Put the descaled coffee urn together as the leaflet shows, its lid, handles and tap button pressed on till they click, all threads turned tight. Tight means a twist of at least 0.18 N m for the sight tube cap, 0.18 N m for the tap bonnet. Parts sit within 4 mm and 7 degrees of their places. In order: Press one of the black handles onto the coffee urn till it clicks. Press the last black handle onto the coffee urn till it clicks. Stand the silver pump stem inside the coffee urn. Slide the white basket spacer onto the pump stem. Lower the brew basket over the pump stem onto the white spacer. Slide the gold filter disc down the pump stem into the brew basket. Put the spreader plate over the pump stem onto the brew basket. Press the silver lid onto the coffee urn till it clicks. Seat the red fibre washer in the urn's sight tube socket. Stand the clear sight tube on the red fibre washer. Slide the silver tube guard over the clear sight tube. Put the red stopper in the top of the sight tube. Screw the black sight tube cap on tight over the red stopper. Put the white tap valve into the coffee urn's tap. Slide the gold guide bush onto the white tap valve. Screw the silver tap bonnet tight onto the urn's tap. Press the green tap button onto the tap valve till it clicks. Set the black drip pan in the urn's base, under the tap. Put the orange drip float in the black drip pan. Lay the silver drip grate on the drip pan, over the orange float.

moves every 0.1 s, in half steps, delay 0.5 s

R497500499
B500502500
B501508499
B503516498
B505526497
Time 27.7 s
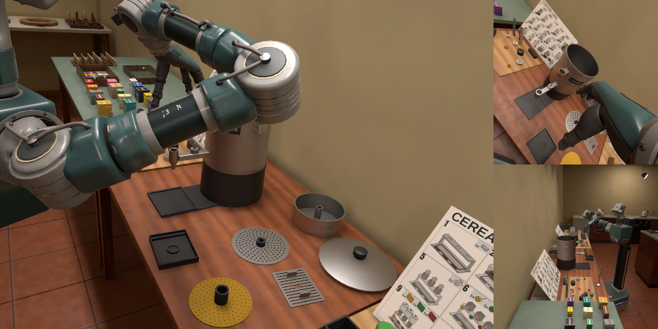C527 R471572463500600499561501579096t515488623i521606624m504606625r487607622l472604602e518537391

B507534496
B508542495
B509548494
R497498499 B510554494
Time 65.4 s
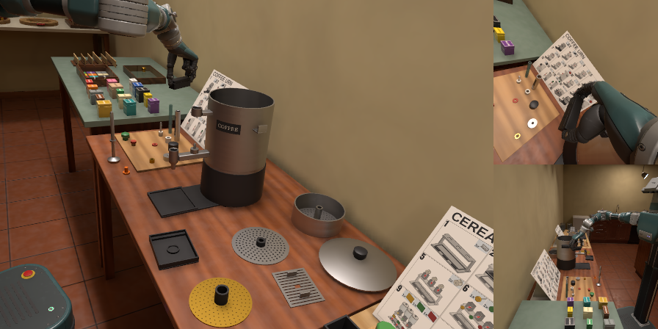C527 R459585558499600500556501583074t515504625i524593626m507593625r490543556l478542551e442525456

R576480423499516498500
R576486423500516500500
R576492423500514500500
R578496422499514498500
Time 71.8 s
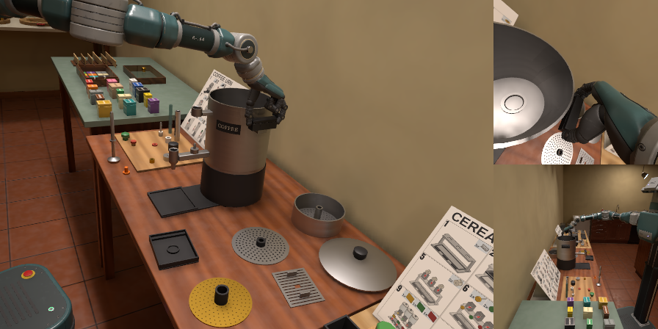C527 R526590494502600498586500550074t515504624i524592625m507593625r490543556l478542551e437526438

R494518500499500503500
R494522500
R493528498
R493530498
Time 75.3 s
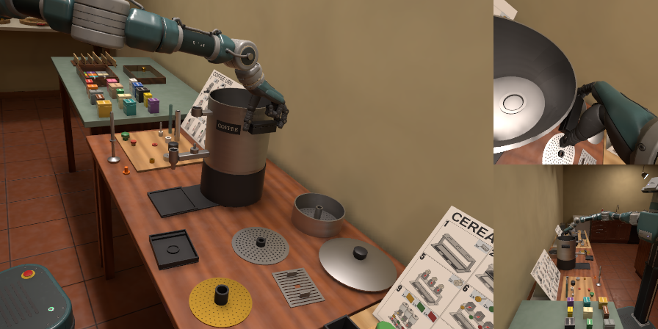C527 R527593494502600499587499550094t515492624i524601626m507601625r490540560l478539555e437528439

R494450502r500500502l500500501
R496456499
R496472499
hold
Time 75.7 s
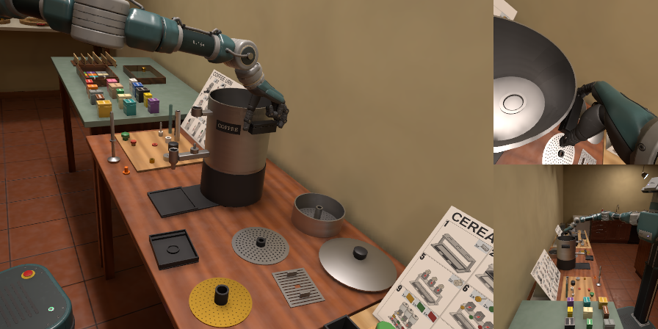C527 R527592494502600499587499550093t515492624i524601626m507601625r490541564l479539558e437528439

hold
hold
hold
hold
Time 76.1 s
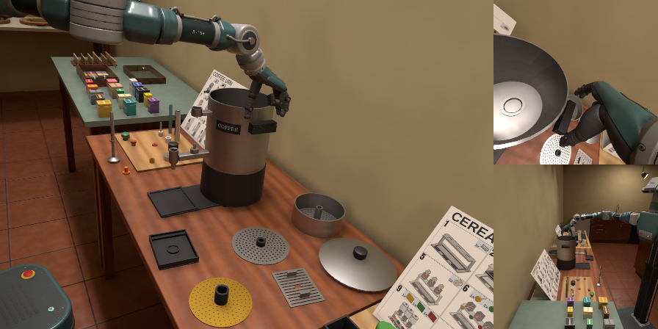C527 R527584494502600499587499550093t515492624i524601626m507601625r490541566l478539559e437526437

R496498501
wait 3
R479486495t500504500i500497500m500496500
R461474491t500510500i500492500m500491500
R441462490t500513500i500489500m500488500
R426458491501500502500t500512500i500490499m500488500
R412456498501502502500t500512500i500490499m500488500
R400460507t500513500i500489500m500488500
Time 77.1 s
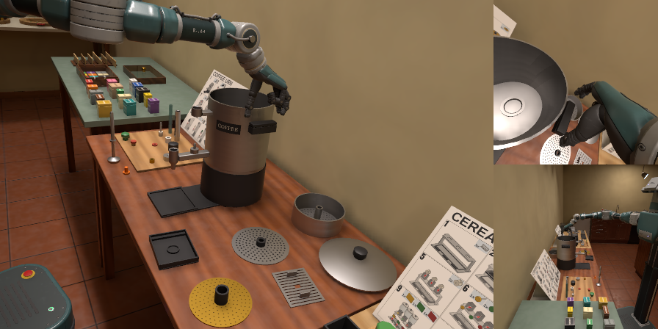C527 R527583495502600499587499550093t515492624i524601626m507601625r490541566l478539559e437526437

R394468518t500512500i500487500m500488500
R390472525501500502500t500510500i500488500m500488500
R391480534t500509500i500488500m500489500
R392486537t500501500i500499500m500499500
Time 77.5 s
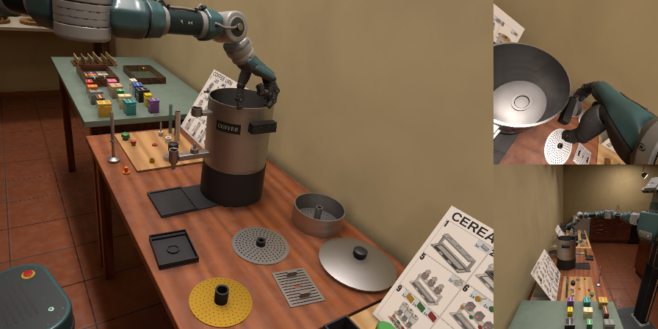C527 R516577493502600499587499550070t515505624i524590626m507590625r490541566l478539559e432524428

R394494543499502503500t501512497i499494499m500495498r500500498l501501498
R396498547t500501500i500498500m500498500r500499500l501500500
R397504551t500504499m500497499
R398508552501500502500t501513497i500493498m499493498r500500498l500500499
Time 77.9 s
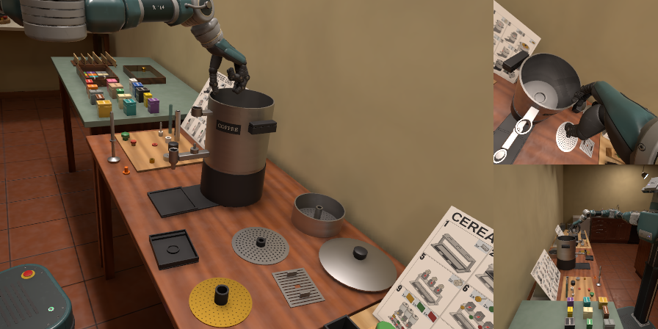C527 R496570495502600499587499549041t515519624i524575625m507575625r490541566l478539559e425523417

R398516554t500501500i500499500m500499500r500501500l500500501
R401520555501502502500t501509498i499495499m500496499r500501499l500500499
R405528554t499492502i500504501m500504502r500500502l500500501
R407532555e540500556
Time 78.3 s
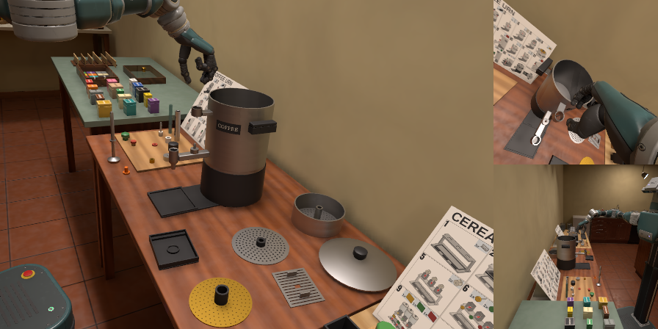C527 R474569503501600499588500548025t515528623i523568625m507568624r490540565l479539558e423523415

R408536557499500503500l500500501e543502570
R411538560e544506580
R413544560e542514591
R415546559500502500500
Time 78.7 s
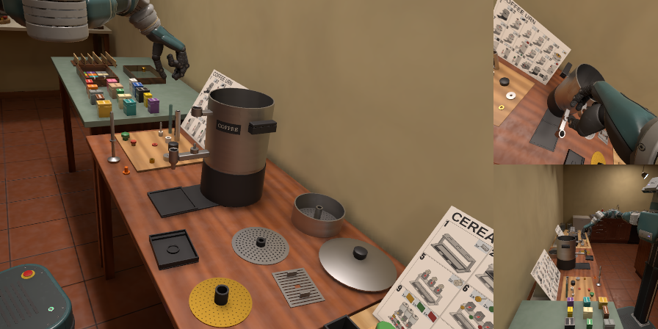C527 R454572514500600499588500547018t516532623i523565625m506565624r490541565l479539559e427524420

R417550558
R419554557
R423558558e513542612
R425560557e503542614
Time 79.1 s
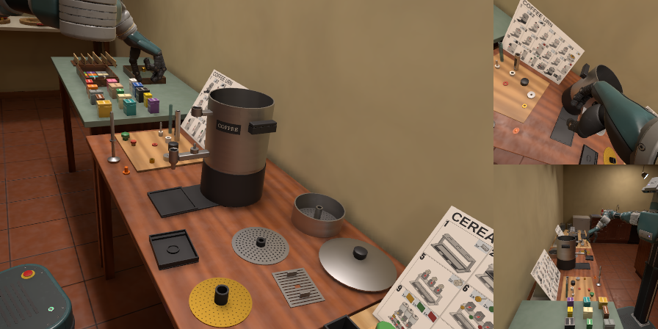C527 R436579525499600499588501547026t515527624i523568625m506568625r490540566l479539560e436525435

R431560555500502500500
R435558549
R448554538
R461550527
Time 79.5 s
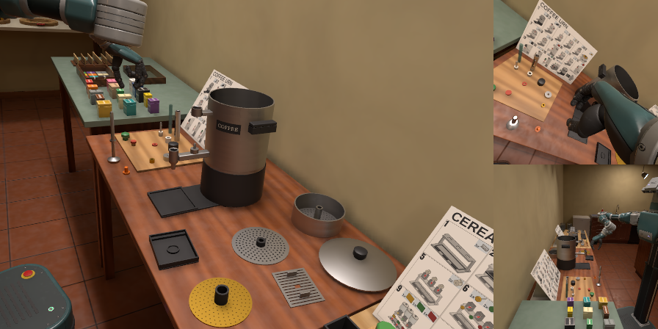C527 R420589537500600498589501546027t515526624i523568625m506568625r490540566l479539560e442531458

R478540515
R488530507
R494518502e499504503
R496508501
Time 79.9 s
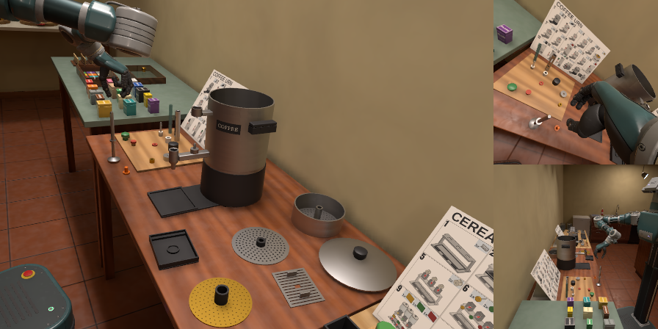C527 R407602549500600498589501545027t515526624i523568625m506568625r490540566l479539560e441540481

hold
hold
hold
R500512500502500499500
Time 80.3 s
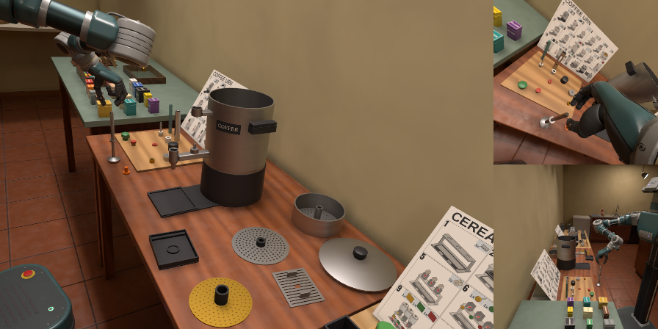C527 R401610552500600498589501545027t515526624i523568625m506568625r490540566l479539560e439547487

R500526500
R500536500
R498536501502500499500
R497532499
R497524499
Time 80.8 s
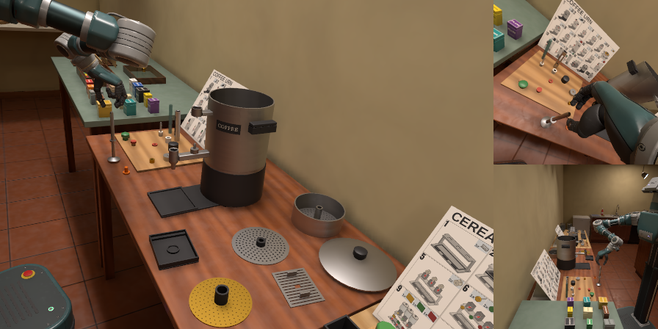C527 R401611553500600498589501545027t515526624i523568625m506568625r490540566l479539560e439547488

R497512499500500500500
hold
hold
hold
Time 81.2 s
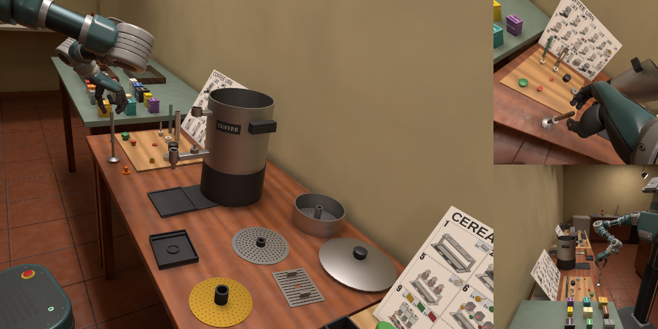C527 R402618553500600499589501545027t515526624i523568625m506568625r490540566l479539560e438550487

hold
hold
R500500500
hold
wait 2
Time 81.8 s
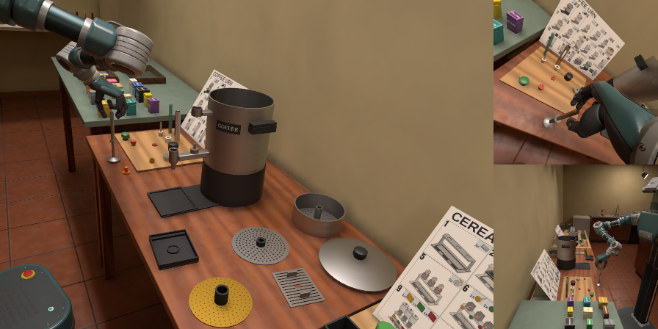C527 R402621553500600499589500545027t515526624i523568625m506568625r490540566l479539560e437552487

Rt500504500i500497500m500495500
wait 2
Rt500503500i500497500m500495500
Rt500503500i500497500m500495500
Ri500497500
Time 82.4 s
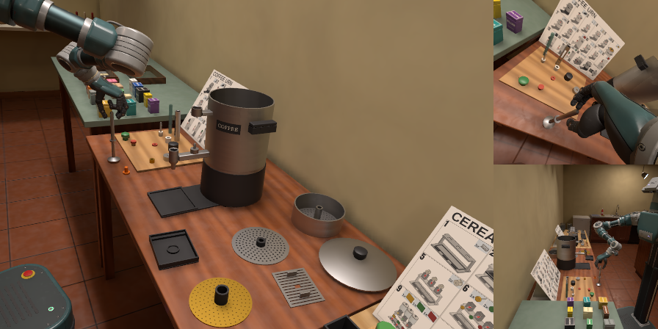C527 R402621553500600499589501545027t515526624i523568625m506568625r490540566l479539560e437552486

Rt500503500i500497500m500495500
Rt500503500i500497500m500495500
Rt500503500i500497500m500495500
Rt500503501i500496501m500495500
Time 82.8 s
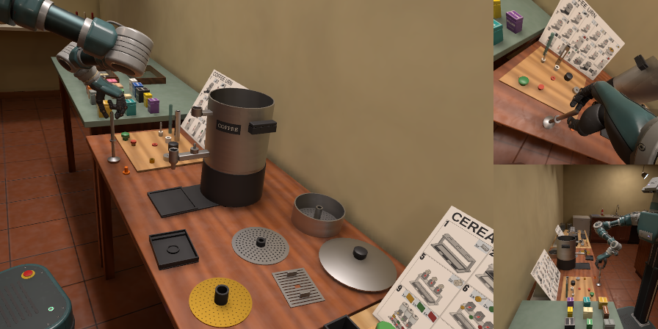C527 R402621553500600499589500545017t515531624i523564625m506562625r490540566l479539560e437552486

Rt500499500m500500499
Ri500495500m500501499
Ri500493500
Rt500499500
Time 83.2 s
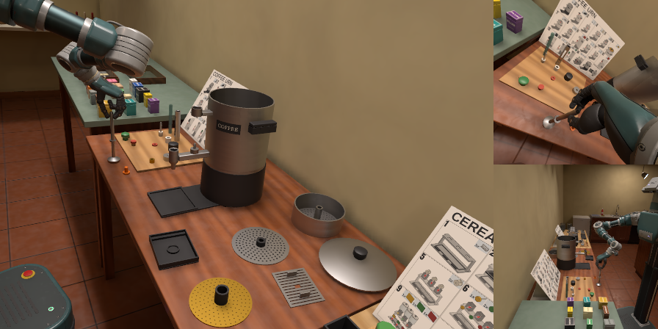C527 R402621553500600499589500545009t515534624i523561625m506556625r490540566l479539560e437552486

Rt500504499i500498499m500499500
Rt501509498i499498498m500497499r500500497l500500498
R497488499t501507498i500500498m500498499l501500497e504488501
R498466501m500498499r500500497e508478499
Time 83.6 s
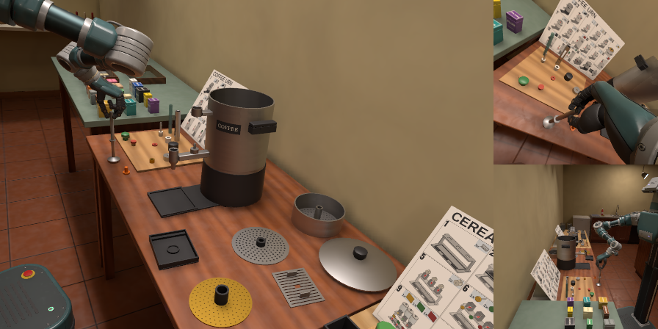C527 R402621553500600499589501545007t515533624i523556626m506555625r490540566l479539560e437552486

R510442498t500505499i499498499m500497499r500500497l501501497e513466489
R526428495t500506499i499497499m500496498r500500497e518456472
R546418492t500507498i499496499m500495498l500500498e522442456
R560414489t500508497r500500497l500500498e521436441
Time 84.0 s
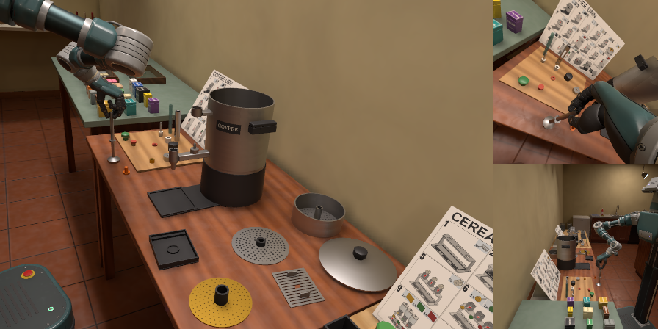C527 R402621552500600499589501545004t515535624i523554625m506555625r490540565l478539559e437552486

R568412488t500509497i499496498m499494497l500500498e518438432
R572412488r500501497l500501498e512438429
R576412487t500509497i499496498l500501498
R576412487500502500500i499496499m500494497r500501498
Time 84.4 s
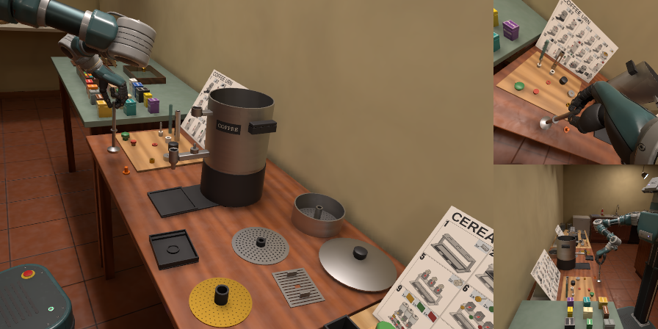C527 R406609552500600500589500545004t515536624i523554625m506556625r490540561l479540555e440546484

R575412485
R575412485r500501499l500501499
R576412487
R576414487e492466454
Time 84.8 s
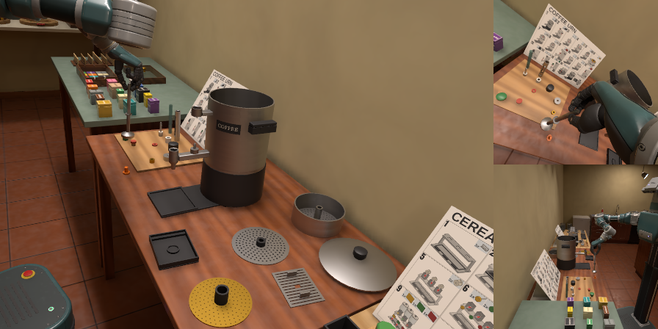C527 R420592550499600500589501545003t515536624i523553624m506555625r490541558l479540553e443533472

R577414484i499497499r499501499e491468459
R579414484e491472465
R579418482
R582422479
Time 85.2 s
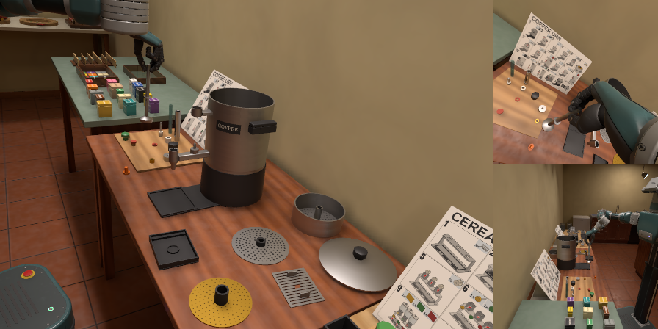C527 R437574547499600500589501545003t515536624i523553625m506555625r490541557l478541551e443524459

R583424478
R587428475
R589432470
R592440466
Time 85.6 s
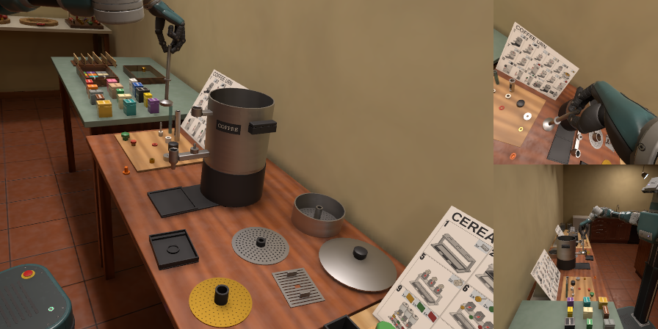C527 R453557544499600500589501545003t515536624i523553625m506555625r490542556l478542551e441518452

R594448461
R596458459e497486497
R597472452
R598486447
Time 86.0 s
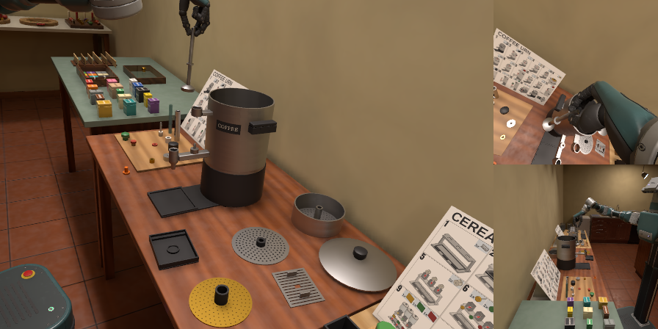C527 R471542539499600500589501545003t515536624i523553625m506555625r490542556l478542551e440515449

R587514451t499509497i500497499m500493497r500501500
R565546461
R538576475
R515594488
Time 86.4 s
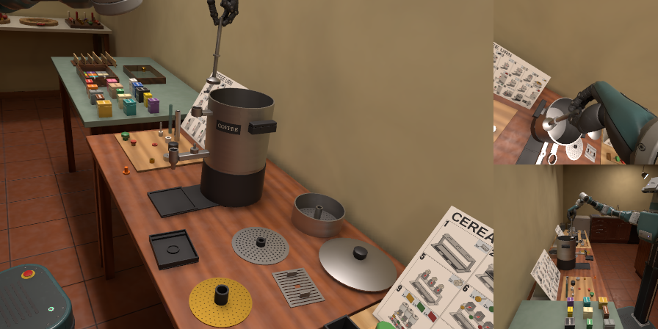C527 R492532531498600500589501545003t515536624i523553625m506555625r490542556l478542551e440512449

R499602498
R494604500e496526482
R494604502
R496602499
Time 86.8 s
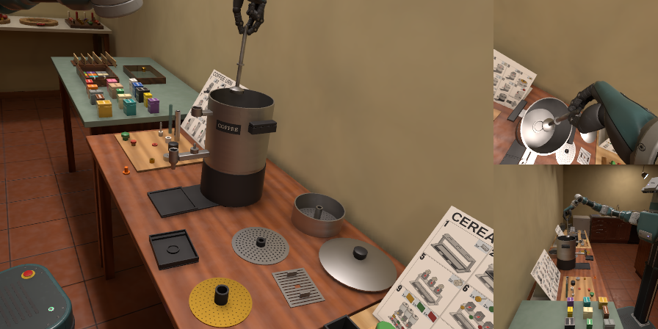C527 R509538522499600500589501545003t515536624i524553625m506555625r490543556l478542551e440513449

R497596499
R497582499
R496562501
R494544502
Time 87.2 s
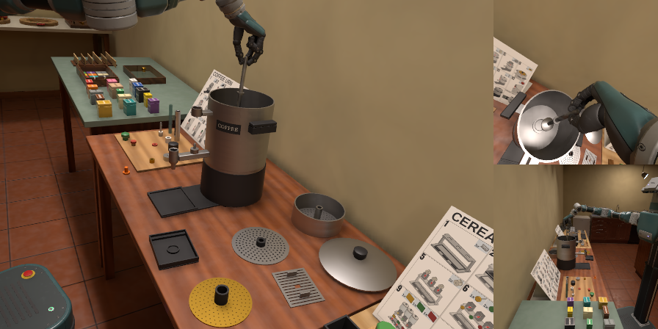C527 R510559521499600500589501545003t515536624i524553625m506555625r490543556l478542551e440520445

R496526499
R497512499
hold
R496498501
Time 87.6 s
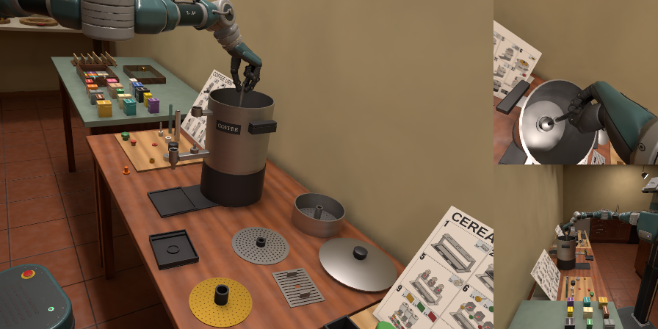C527 R510578521499600500589501545003t515536624i524553625m506555625r490543556l478542551e439525443

Ri499499499m499492496
hold
hold
hold
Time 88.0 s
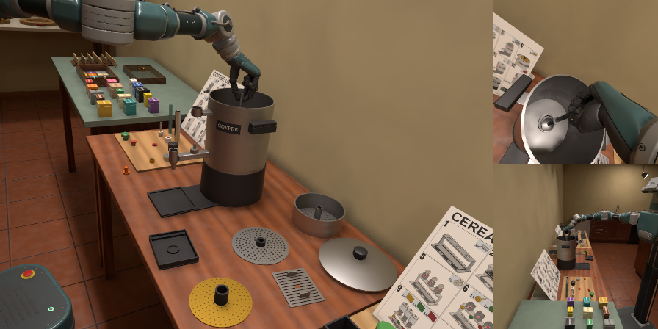C527 R510583521499600500590501545003t515536624i524553625m506555625r490543556l478542551e439527444

hold
R496496499
hold
hold
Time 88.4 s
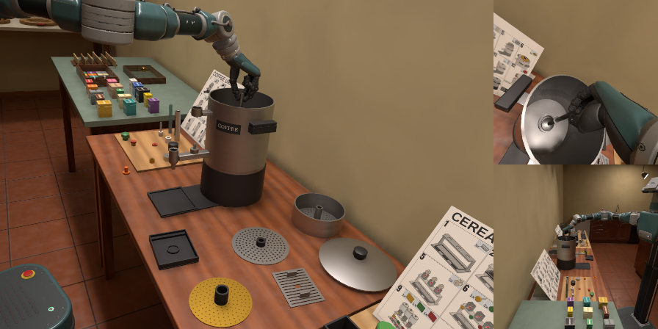C527 R510583521499600500589501545003t515536624i524554625m506555625r490543556l478542551e439527444

hold
R496500499
R494504500501500497500
R494508500502500493500
R494508500502500493500
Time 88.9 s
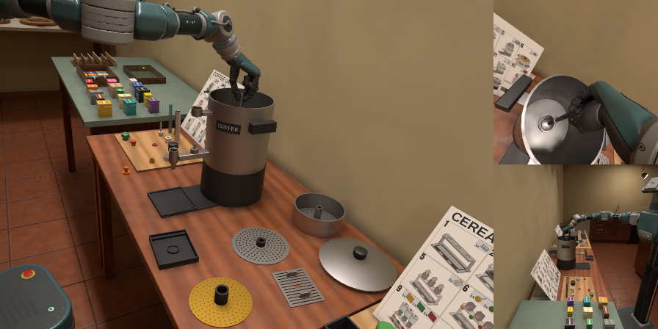C527 R510583521499600500589501545003t515536624i523554625m505555625r490543556l478542551e439527444

R494508500501500496500
R496508501t498509497i500497500
R498508501
R498508501
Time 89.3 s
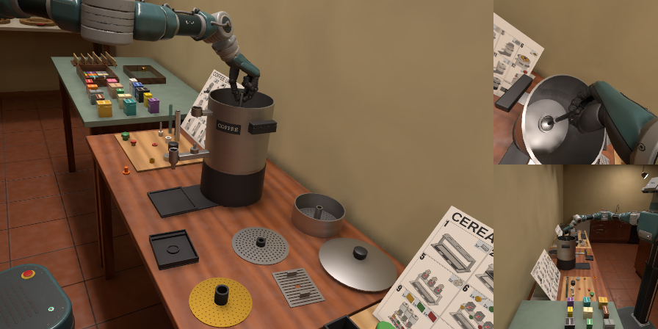C527 R510583521500600501589499545003t515536624i523554625m505555625r490543556l478542551e439527443

R496508499
R496508499
R496506499
R497506499
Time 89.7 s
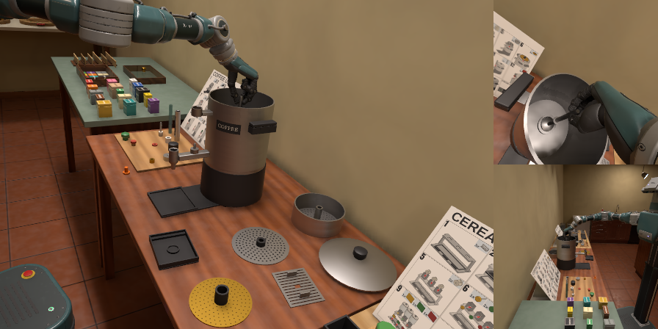C527 R509586522503600501589497545003t515536624i524554625m505555625r490543556l478542551e439528442

R496508501
R496508501
R496506499
R496498499
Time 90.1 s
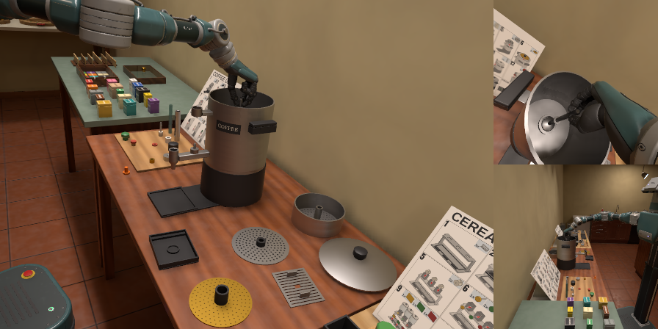C527 R510588522503600501589497545002t515536624i524553625m505555625r490543556l478542551e439529443

hold
hold
hold
R496498499
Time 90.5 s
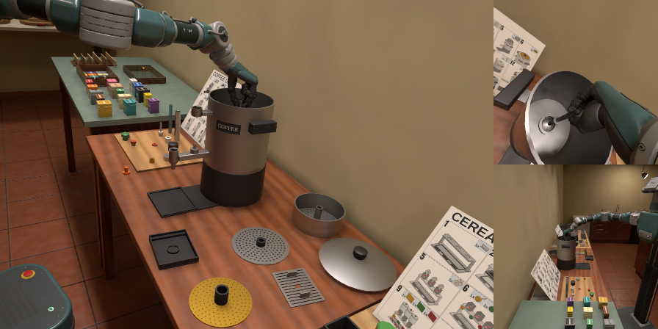C527 R510589522503600502589496545002t515536624i524553625m505554625r490543556l478542551e439529443

hold
Rt499505499i499499500m500496498
Rt501500500i500499500m500499500
Rt500499500i500501500m500501500
Rt500498500i500502500m500502500
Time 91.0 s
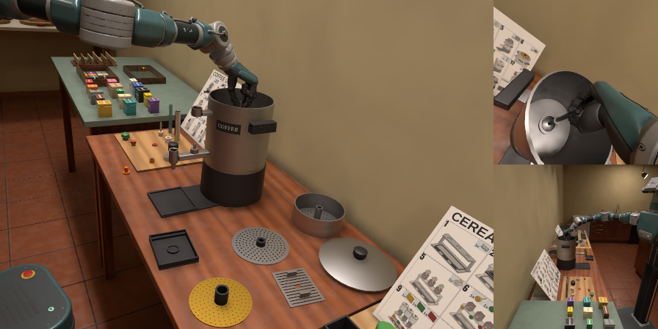C527 R510589522503600501589497545002t515536624i524553625m505555625r490543556l478542551e439529443

Ri500503500m500503500
Rt500497500i500503500m500503500
Rt500492500i500513500m500510500r500498503l501498502
Rt500492500m500510500r500497504l501498503
Rt500495500m501508500r500498507l501498506
Rl500500504
Rr500500504l500500503
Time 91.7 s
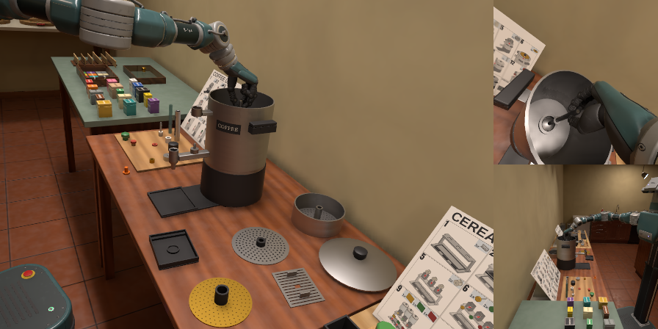C527 R510589522503600501589497545007t515534624i524555625m505557625r490543556l478542551e439529443

Rr500500502l500500502
Rr500500502l501499502
Rr500500502l500500502
R496488499
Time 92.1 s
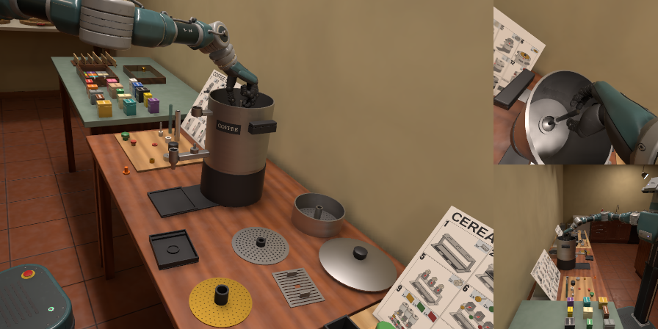C527 R510589522503600501589497545026t515526624i524567626m506567625r490540562l479539555e439529443

R496470499l500500501
R496450499
R496440499
R496438501
R496448501
R496464501
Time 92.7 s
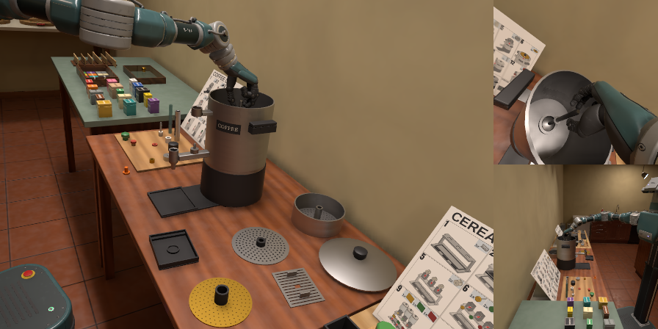C527 R510588522503600501589497545026t515526624i524568626m506568625r490540566l478539559e439529443

R496482499
hold
hold
hold
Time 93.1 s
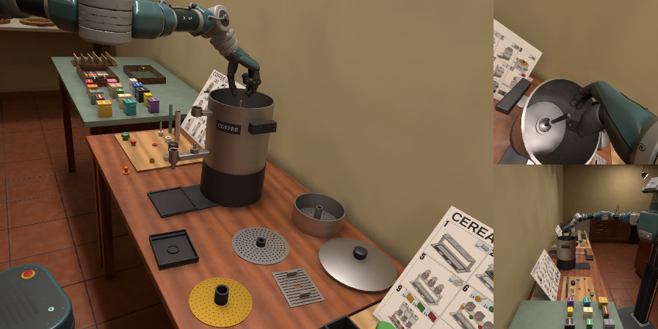C527 R509578522503600501589497545026t515526624i524568626m506568625r490540566l478539560e439526442

B502501505
B509506518
B518512537
B526518553
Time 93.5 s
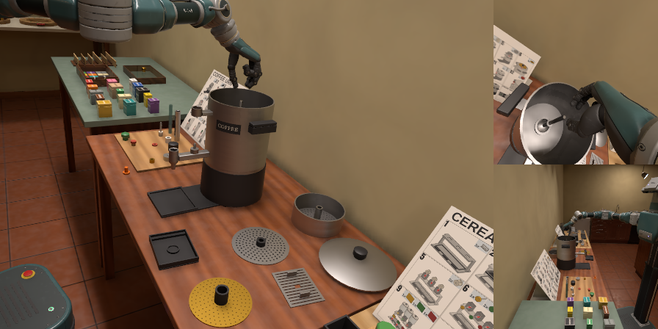C527 R509573522503600501589497545026t515526624i524568626m506568625r490540566l478539560e439525442

B530521563
B531522564
B528520557
B520514542
B510507522
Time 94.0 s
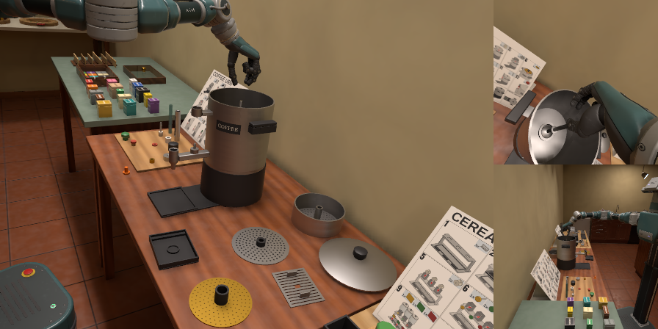C527 R508573533503600502587496549026t515526624i524568626m506568625r490540566l478539560e441526452

hold
hold
R497500499502500499500
hold
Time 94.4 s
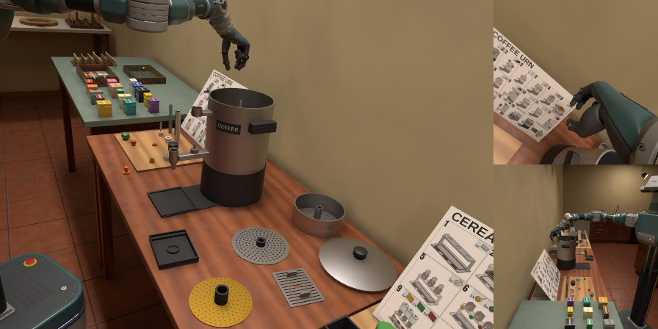C527 R499573583503600502577497563026t515526624i524568626m506568625r490540566l478539560e448525489

hold
hold
hold
hold
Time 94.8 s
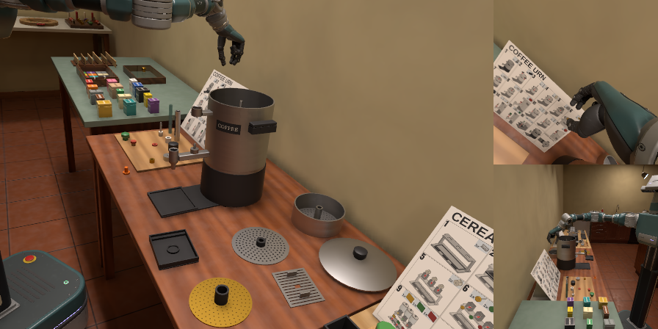C527 R496573591503600502575497566026t515526624i524568626m506568625r490540566l478539560e448525495

R496498499
R494500502
R490506508
R486512514497502499500
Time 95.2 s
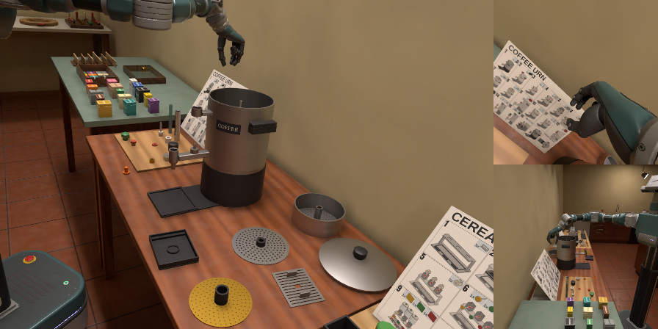C527 R496573592503600502575496566026t515526624i524568626m506568625r490540566l478539560e448526496

R480518520496504499500e500520523
R475524524496506499500e501530532
R470534528496510499500e498536530
R465540532497512499500e497544537
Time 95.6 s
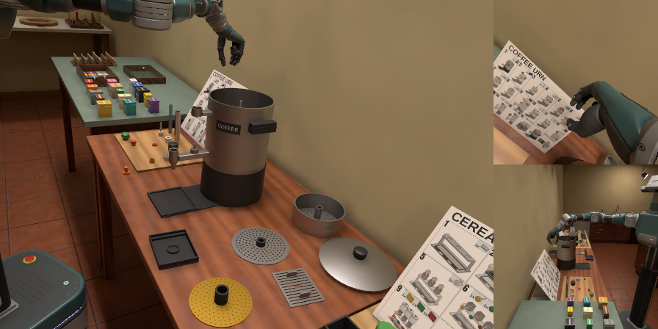C527 R496573592503600503575496566026t515526624i524568626m506568625r490540566l478539560e448526496

R459548534498514501500e493554539
R456556531499516503500e489562540
R455564527501520502500e485568535
R453570522503526503500e478580534
